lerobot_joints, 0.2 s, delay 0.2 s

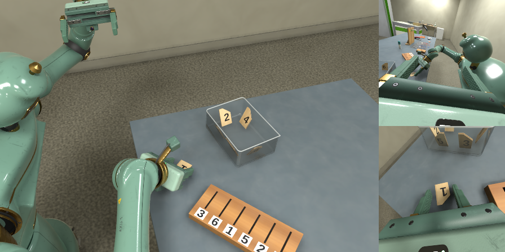R joints 122 46 -82 128 -133 68 26, 605 -55 18, 53 55 -65, 71 -70 -1, 50. L joints 89 63 -3 121 -56 76 -38, 429 194 288, 4 -100 -7, -100 -4 -3, 110. Torso joints 27. Camera 526 -594 716, 13 69 -71, 98 -19 0
{"right_j1.pos": 122.3, "right_j2.pos": 46.5, "right_j3.pos": -82.1, "right_j4.pos": 128.1, "right_j5.pos": -132.8, "right_j6.pos": 67.9, "right_j7.pos": 26.0, "right_grip.pos": 46, "left_j1.pos": 89.5, "left_j2.pos": 63.2, "left_j3.pos": -3.1, "left_j4.pos": 121.5, "left_j5.pos": -55.8, "left_j6.pos": 75.6, "left_j7.pos": -38.1, "left_grip.pos": 100, "t1.pos": 27.4}

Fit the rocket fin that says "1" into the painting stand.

{"right_j1.pos": 121.3, "right_j2.pos": 46.6, "right_j3.pos": -82.5, "right_j4.pos": 128.4, "right_j5.pos": -133.9, "right_j6.pos": 67.5, "right_j7.pos": 26.4, "right_grip.pos": 46, "left_j1.pos": 89.5, "left_j2.pos": 63.2, "left_j3.pos": -3.2, "left_j4.pos": 121.4, "left_j5.pos": -55.9, "left_j6.pos": 75.6, "left_j7.pos": -38.2, "left_grip.pos": 100, "t1.pos": 27.3}
